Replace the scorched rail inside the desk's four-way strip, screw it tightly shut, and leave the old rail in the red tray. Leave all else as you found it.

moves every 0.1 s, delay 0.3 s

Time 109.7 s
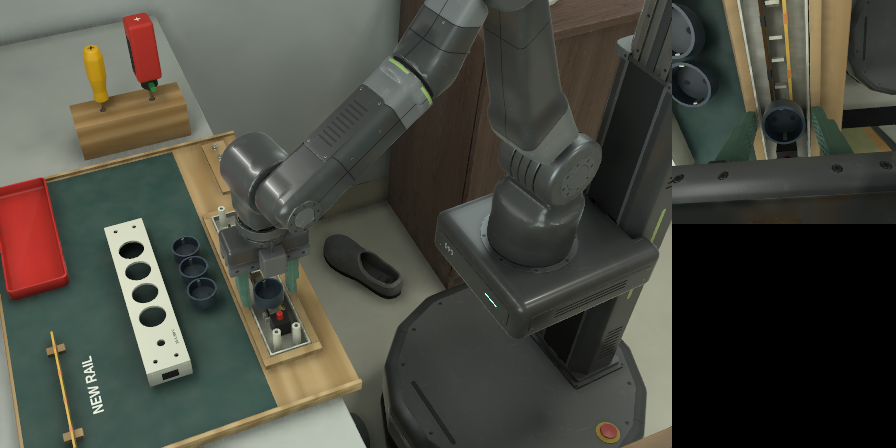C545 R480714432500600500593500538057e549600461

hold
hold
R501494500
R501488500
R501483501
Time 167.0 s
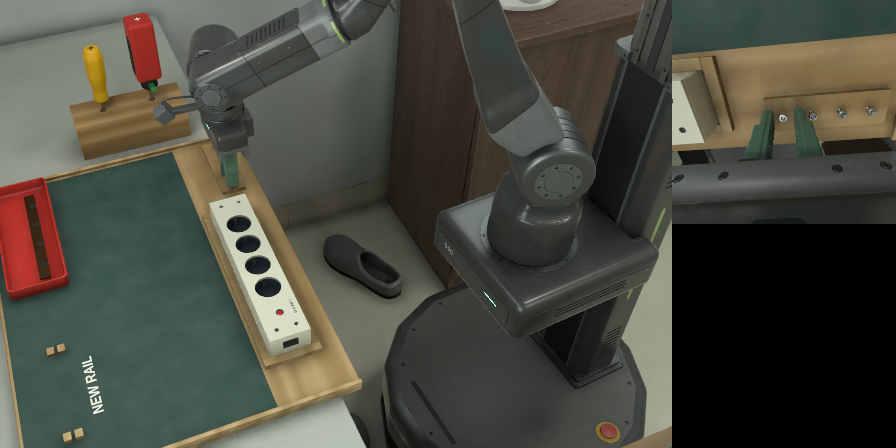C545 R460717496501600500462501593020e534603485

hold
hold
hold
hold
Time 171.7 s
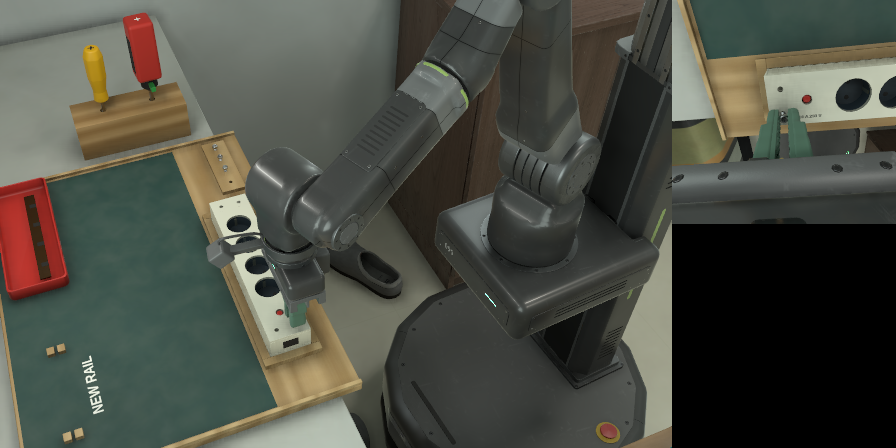C545 R490707416501600500462500593008e556598457

hold
R500500501500500500511
hold
hold
hold
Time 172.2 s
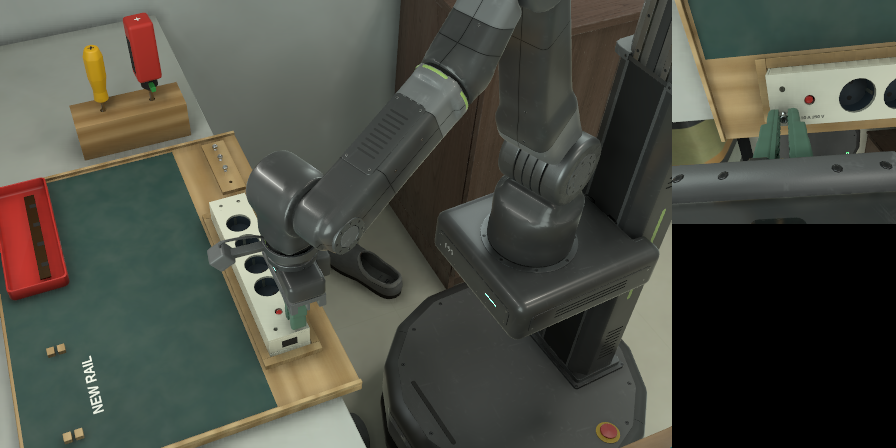C545 R490708416501600500462500593008e556598457

hold
R501499500
R501498500
R501491501
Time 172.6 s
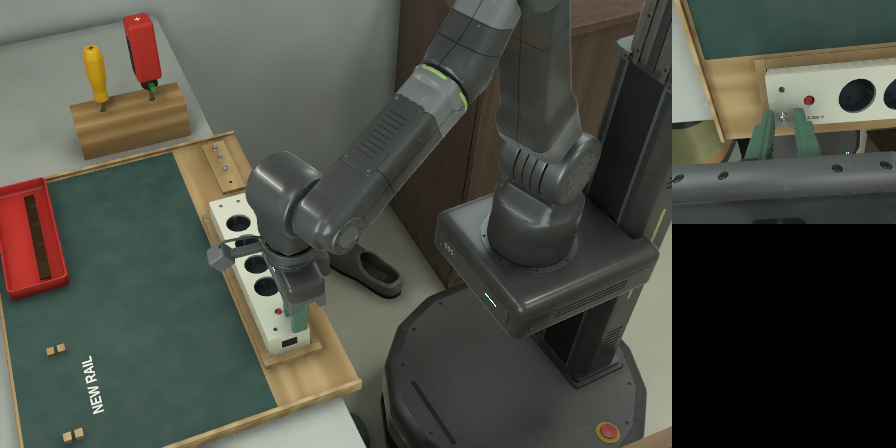C545 R490708416501600500462500593019e555598457

R500484503
R496480511
R491482522
R484490538
R480498550
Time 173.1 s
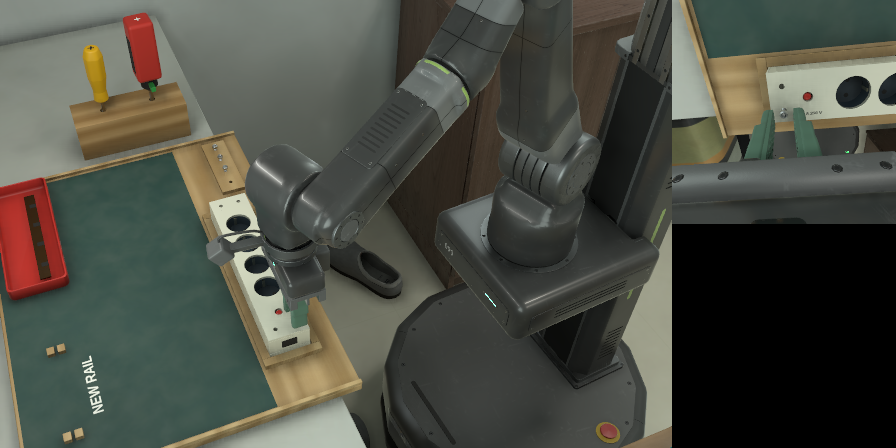C545 R490703417501600500462500593019e557597460

R477502557
R476502559
R476502559
R476502559
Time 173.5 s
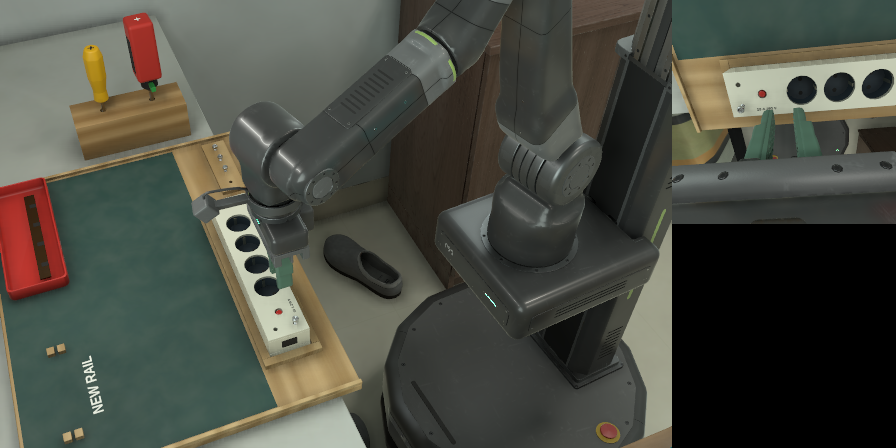C545 R484700431501600500462501593019e557596465

R475502559
R475503559
R476504559
R477506559
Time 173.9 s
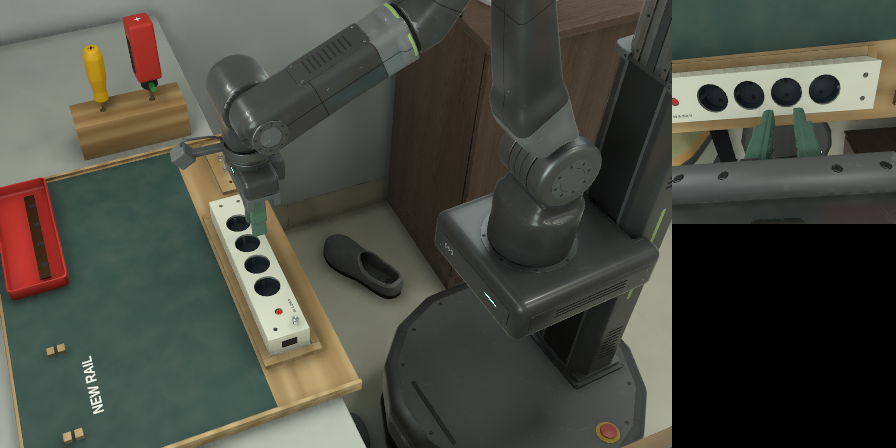C545 R472701460501600499462501593019e550596475

R480511559
R483516556
R488518544
R492519530
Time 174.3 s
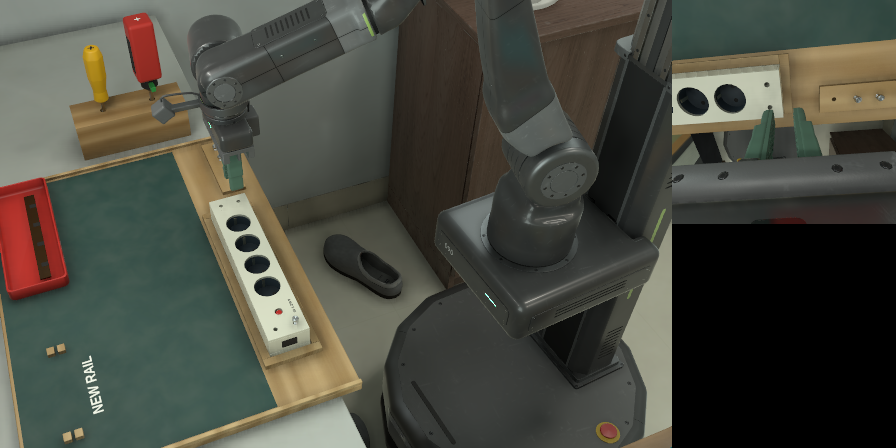C545 R463703482501600499462501593019e543598480

R496517515
R500514504
R501512500
R501510499500500501500
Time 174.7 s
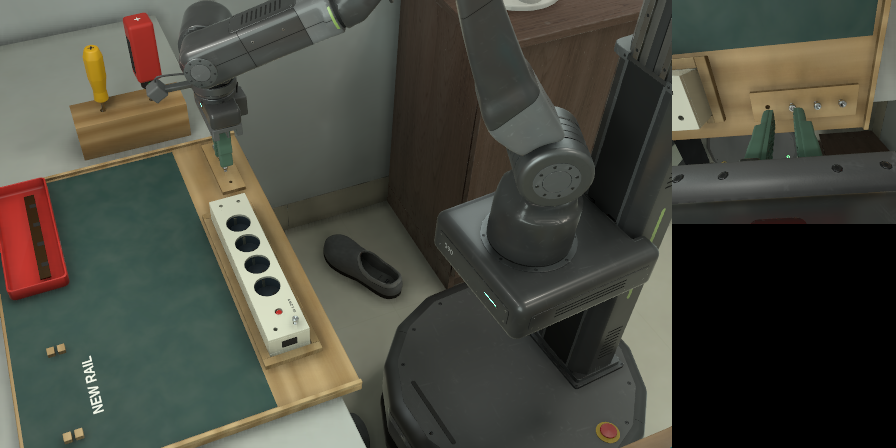C545 R458712503501600499462501593019e533603488

R501505500
R502501500500500500481
R501499500
hold
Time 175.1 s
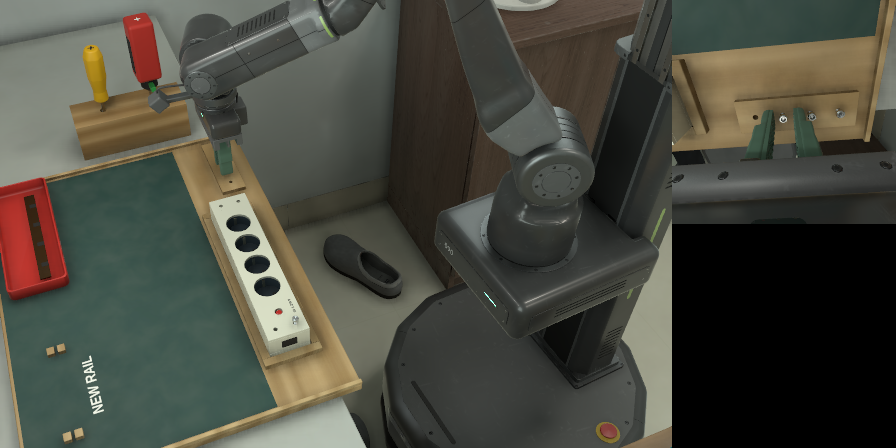C545 R457717503501600500462500593019e531604488

hold
hold
hold
hold
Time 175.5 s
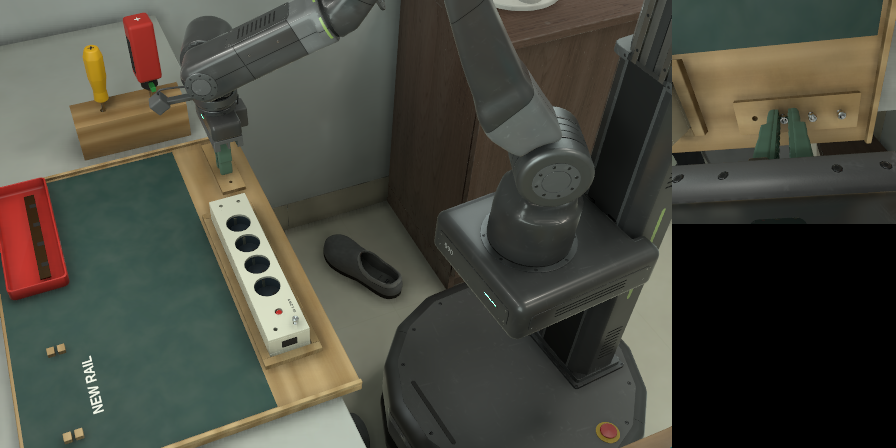C545 R457717503501600500462501593008e531605488

hold
R501499499
hold
R502499499
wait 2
R501491500
R501483498
R505474489
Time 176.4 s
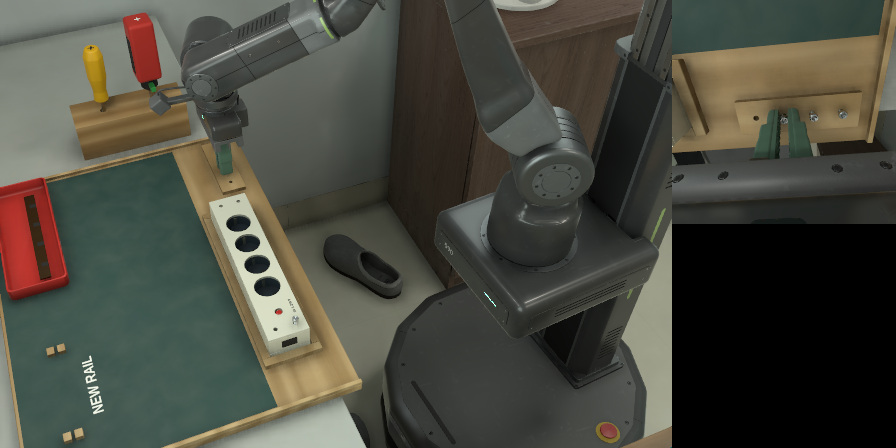C545 R458717503501600500462501593008e531604487

R509471477
R513473462
R517480450500500500500
R519487443
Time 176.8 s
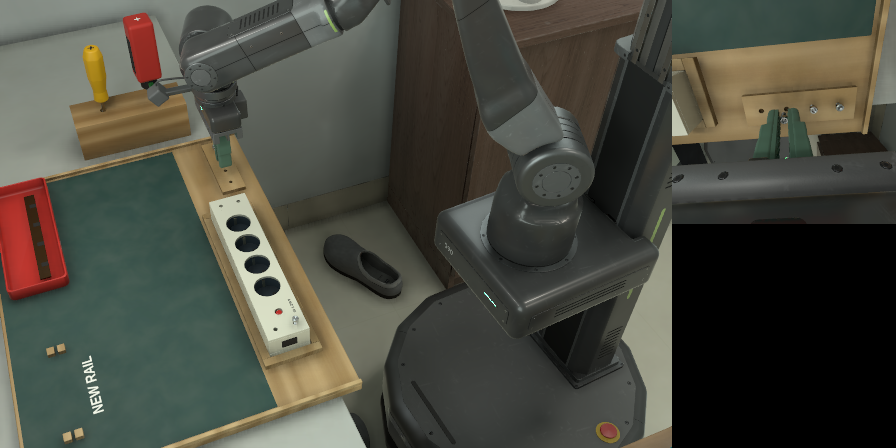C545 R458711501501600500462501593008e535602487

R520493441
R519496440
R519497440
R519498441
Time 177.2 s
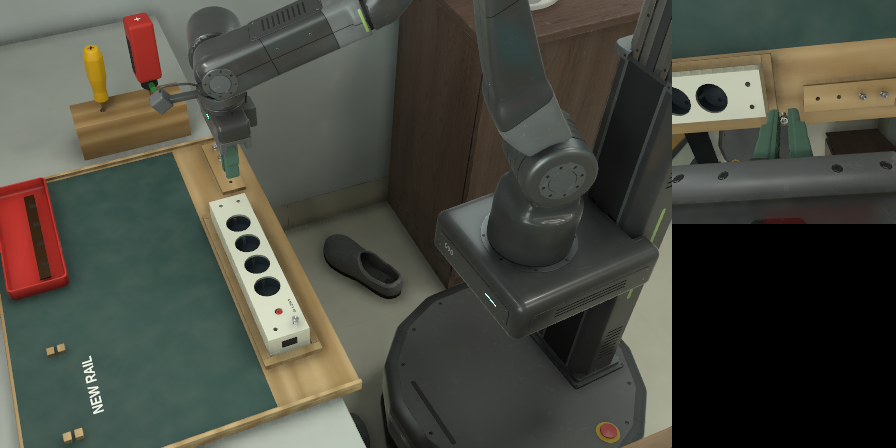C545 R464702481500600500462500593008e545598480

R519498441
R519498440
R519498440
R518498441
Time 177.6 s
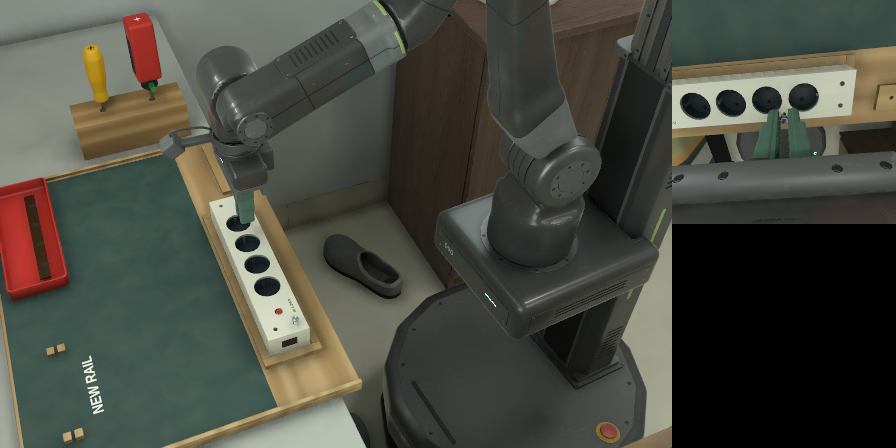C545 R473700452500600501462500593008e552597470

R517499444
R515503454
R511507466
R506511481
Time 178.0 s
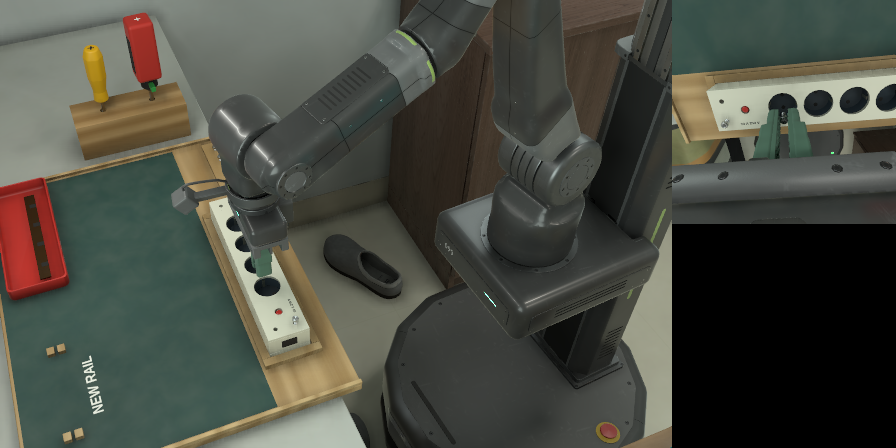C545 R480700426500600500462500593008e553598461

R502514493
R500509500
hold
R501500501
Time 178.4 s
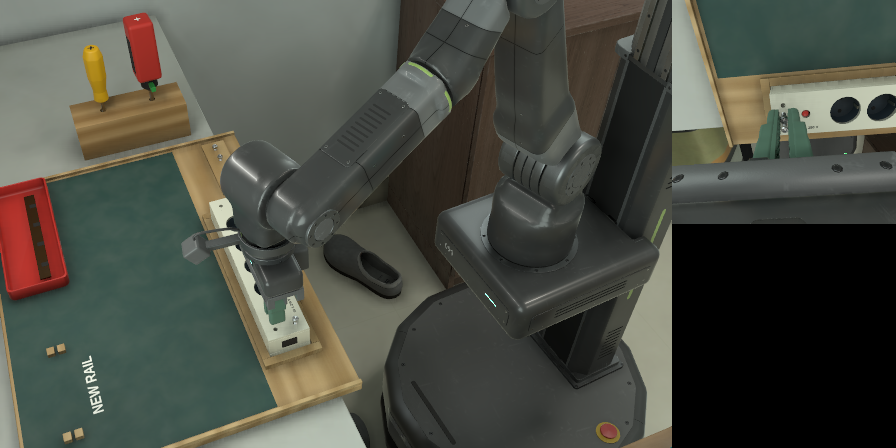C545 R484704413500600500462500593008e552600455

R501500501
hold
hold
R500499502
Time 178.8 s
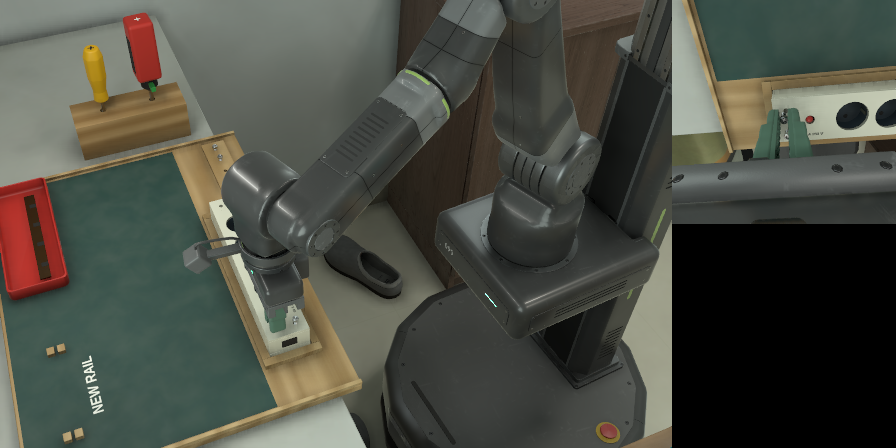C545 R484705413500600500462500593008e552600455

hold
hold
hold
R500500501
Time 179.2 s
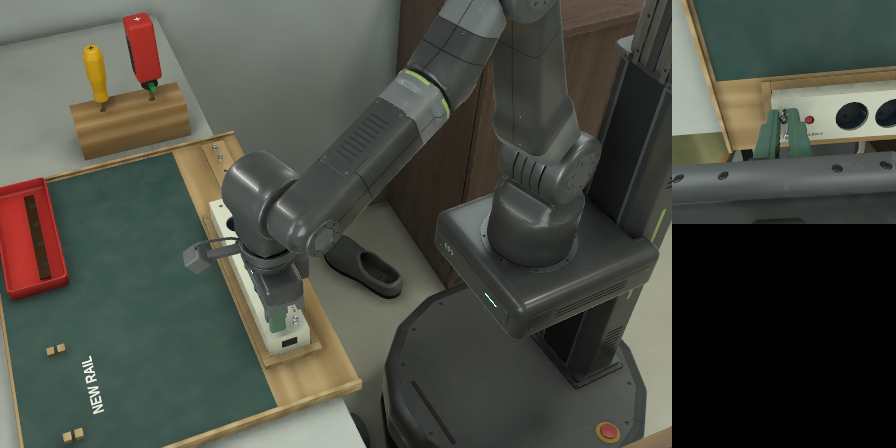C545 R484706413500600500462500593008e552600455

R499500502
R499500502
R500501501
R501502501
R501503501
R501503501
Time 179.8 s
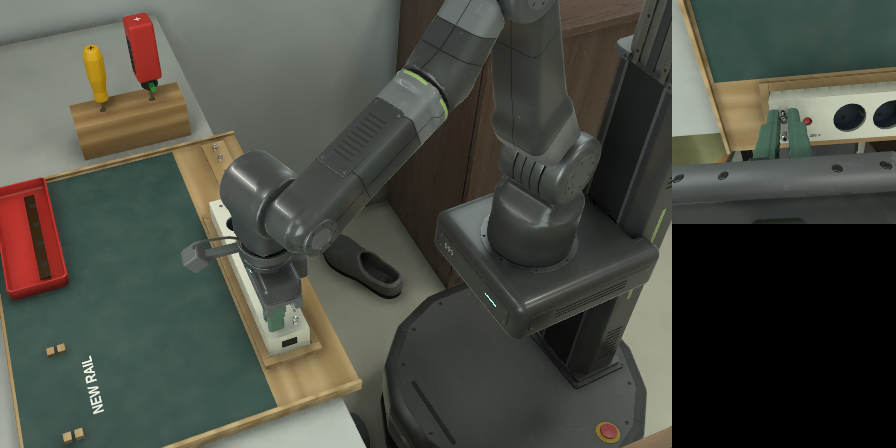C545 R483706413500600500462500593008e552600455

R501503501
hold
hold
hold
